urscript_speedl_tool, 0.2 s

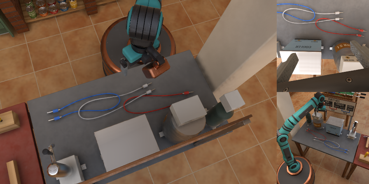R 50 709 376, 0 100 0, 81 0 59, 110. Camera 1161, 6 93 35, 100 -7 0

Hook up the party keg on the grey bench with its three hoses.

speedl(in_tool([0.191, 0.042, 0.014, 0.09, -0.65, 0.20]), a=5)
rq_move(0)
